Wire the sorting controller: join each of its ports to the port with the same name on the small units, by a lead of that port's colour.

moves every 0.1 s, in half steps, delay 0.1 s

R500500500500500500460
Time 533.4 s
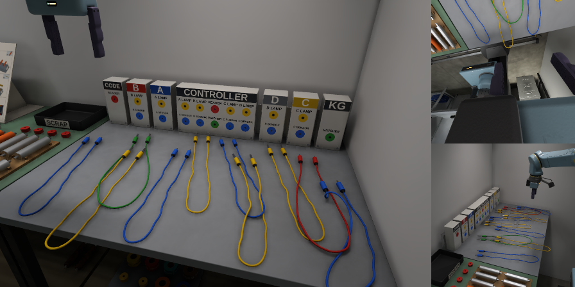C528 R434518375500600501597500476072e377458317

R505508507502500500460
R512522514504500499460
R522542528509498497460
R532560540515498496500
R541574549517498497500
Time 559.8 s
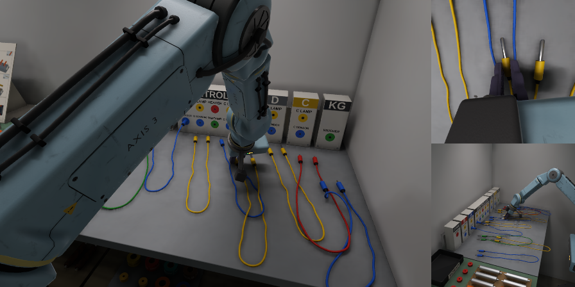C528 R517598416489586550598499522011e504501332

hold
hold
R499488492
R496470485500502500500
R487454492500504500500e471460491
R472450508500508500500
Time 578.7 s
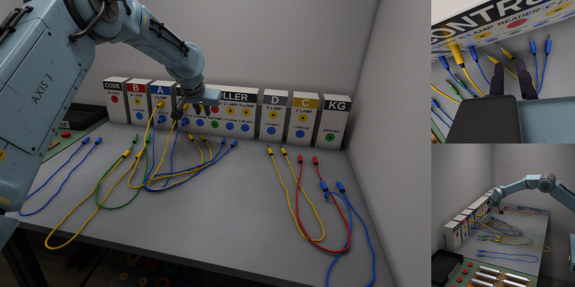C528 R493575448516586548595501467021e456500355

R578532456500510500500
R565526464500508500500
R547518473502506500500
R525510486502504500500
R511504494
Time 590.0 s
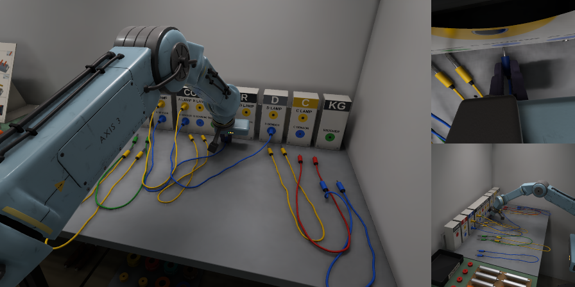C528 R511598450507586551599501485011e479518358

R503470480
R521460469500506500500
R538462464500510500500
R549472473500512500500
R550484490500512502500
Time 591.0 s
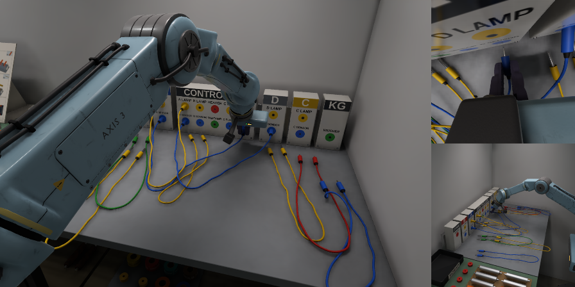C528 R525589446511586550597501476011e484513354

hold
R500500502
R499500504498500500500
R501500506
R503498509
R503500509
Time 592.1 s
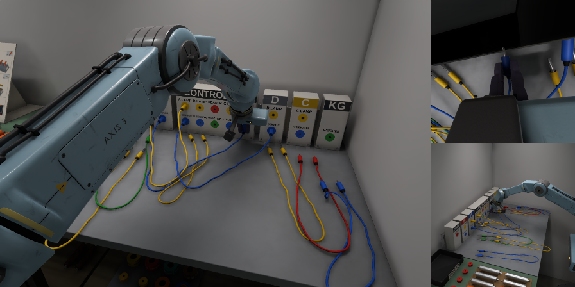C528 R525589449511586549597501476011e483518356

R503500517
R505500519
R505502519
R500502500500500500500
hold
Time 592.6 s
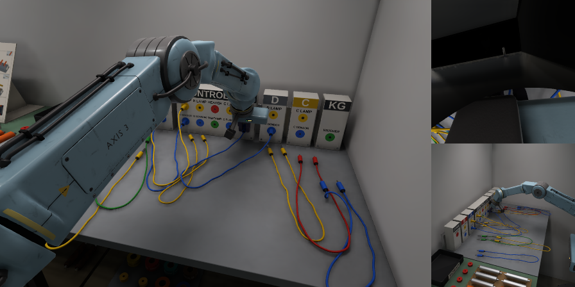C528 R526589451511587548597501476011e484522357

hold
hold
R500500502500500500500
hold
R500500502500500500510
R500500502502500500509
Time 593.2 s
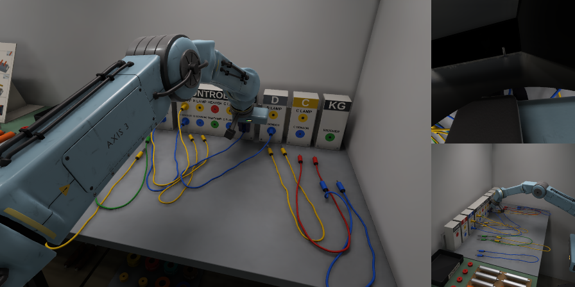C528 R526589451511587548597501476011e484521357

hold
R502500498
hold
R497488491
R492474485
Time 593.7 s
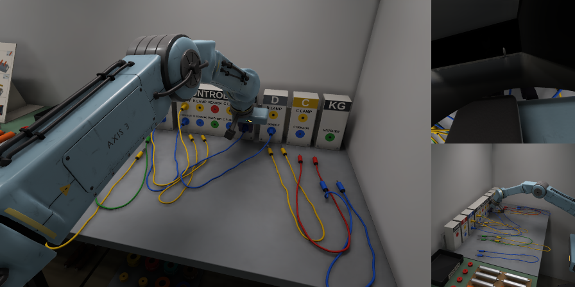C528 R525589451511587549597501476021e484521357

R483468481500498500500
R472478485500494500506
R459488489500488500500
R449494492500482500500
R433500491500474500500
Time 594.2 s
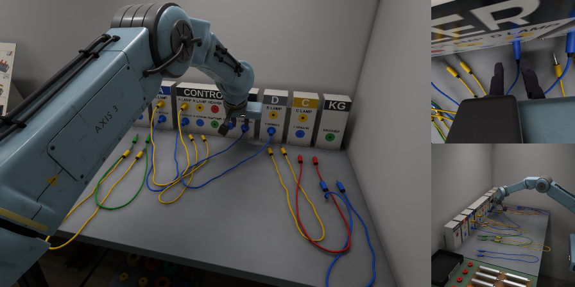C528 R518583447508586550598501482027e481510353

R415502488502468498500
R407502489502468498500
R411500490500470500500
R430502493500476500500
R452500494500482500500
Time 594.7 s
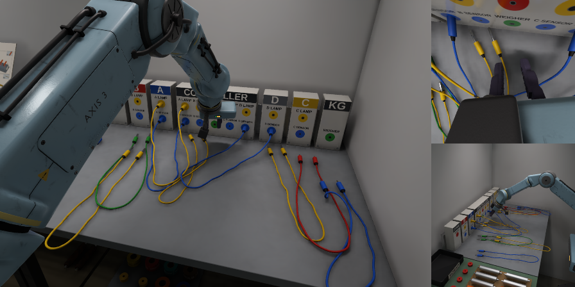C528 R496583444495586551599500510027e478501349

R476502496
hold
hold
hold
R500512510500500502496
R499528520500502502500
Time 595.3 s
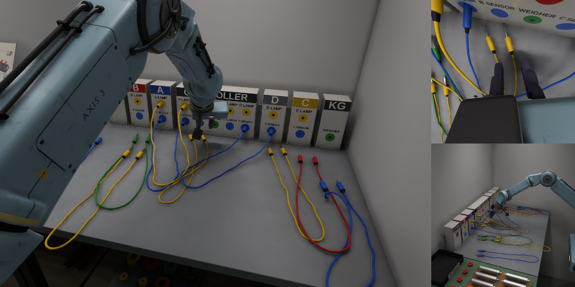C528 R491583443492586551599500516027e478500348

R500544528500504500500
R499550532500504500500
R500544528
R501532520500502500500
R500522514
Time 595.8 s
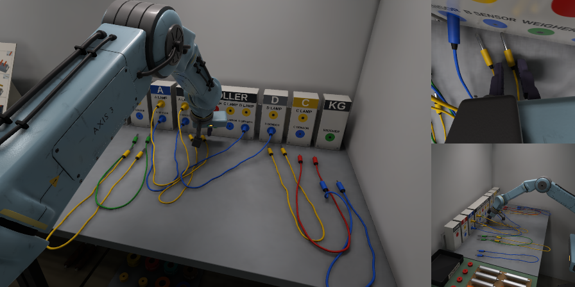C528 R491594450492586550599501513023e477511355

R498520510
R499514506
hold
hold
R500500500500500500477
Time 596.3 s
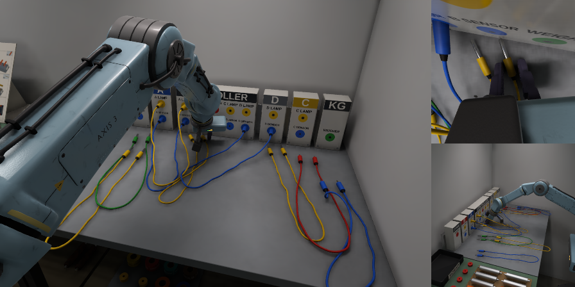C528 R491598452493586551599501513023e477515357

hold
hold
hold
hold
hold
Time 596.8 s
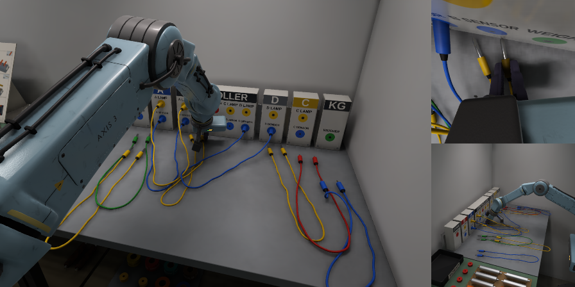C528 R491598452493586551599501513011e477515357

hold
hold
R503486492
R506472485
R516460478500502500500
R526460478500504498500
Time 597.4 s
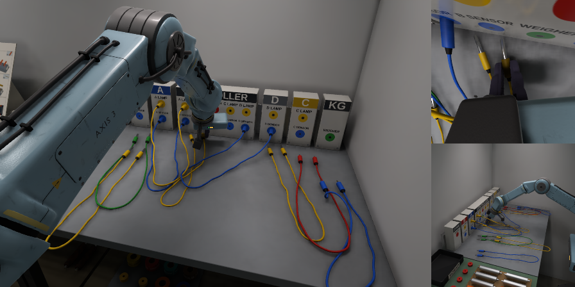C528 R492594450493586551599501513011e478512356

R542462476499508492500
R556464477498512486500
R573462477499516484500
R587460474499520482500
R594464471499520482500
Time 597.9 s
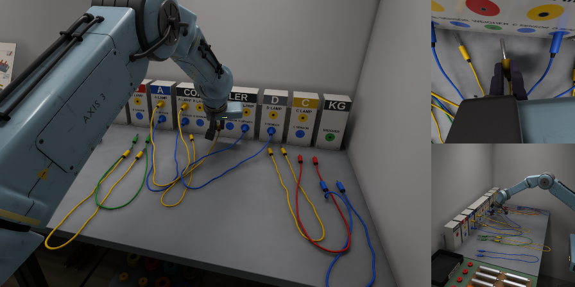C528 R507584444507586550600491502011e477503351

R592468470499520482500
R596476469497520479500
R594482469497520479500
R579488476499518484500
R563490484500516486500
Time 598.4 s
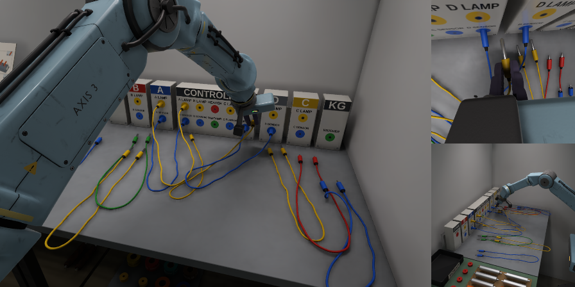C528 R532577436531583546595473484011e476501350

R550494494500510490500
R538496506499506494500
R532498515
R523500520
R512498512
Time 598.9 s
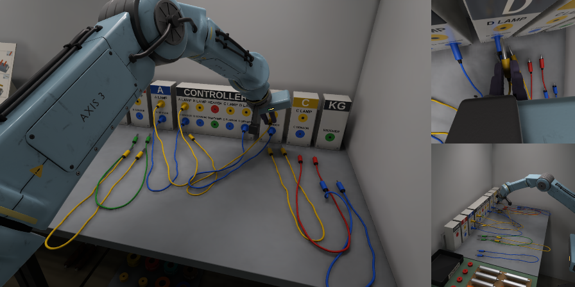C528 R544576437540581543592467477011e478506352

hold
R500500500
hold
hold
R500500502500504500500
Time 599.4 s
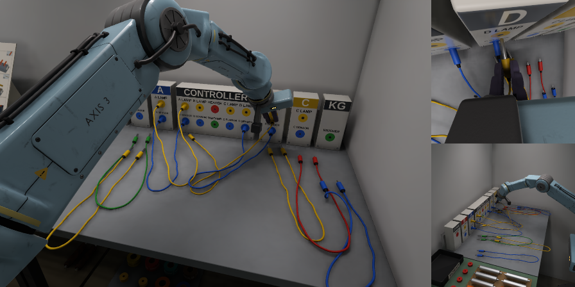C528 R545576438540581543592467477011e480509353

R501502504500506500500
R501502508
R502500511
R502500511
R504500511
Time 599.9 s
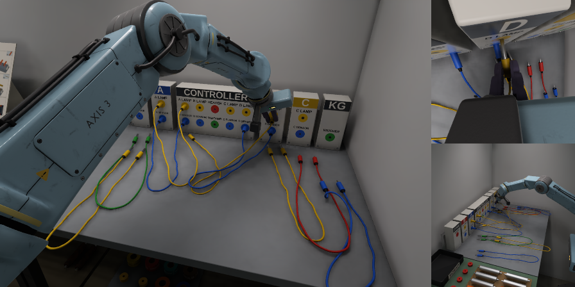C528 R545576440541581542591467474011e479511355

R504500511
R504500511
R504500511
R504498513
R506500515
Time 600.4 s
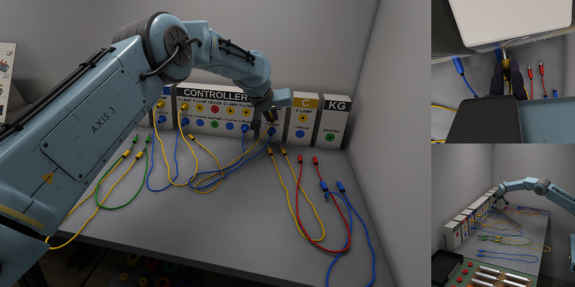C528 R546576442541582541591467475011e480515356

R506500515
R506500515
R506500515
R507502519
R509502522
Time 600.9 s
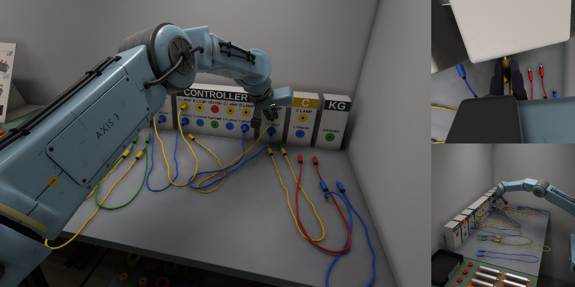C528 R546576444540582541591468475011e482518357

R508502524
R507502521
R507502519
R507502521
R502502502500500498500
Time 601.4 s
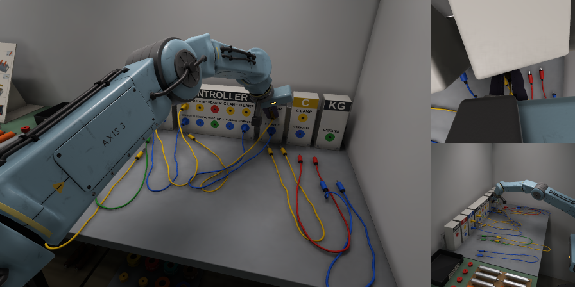C528 R547576447540582540591468475011e483523358

R502502500502500498500
hold
hold
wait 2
R500502500502502498510
hold
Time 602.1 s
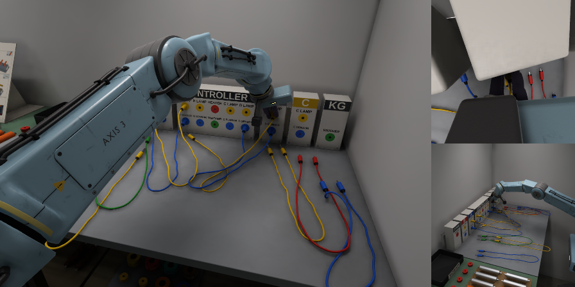C528 R547576447540582541591467475011e483523358

hold
hold
R498496498
R489482492
R478472486
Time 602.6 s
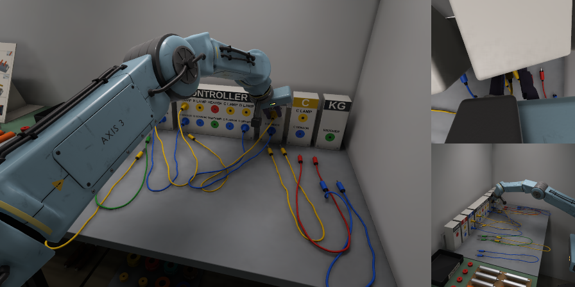C528 R547576447541581541591467474021e482522358

R465478488500498502500
R457490493499492506505
R448502498501488508500
R438510498500484510500
R415520501500478514500
